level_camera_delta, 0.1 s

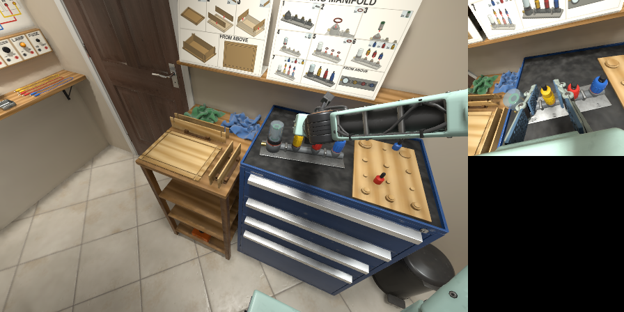R 250 451 578, 18 60 78, 97 0 -23, 40. Base. Camera 608, 0 72 69, 100 0 0

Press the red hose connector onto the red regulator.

R526483474500506500504 B500500500
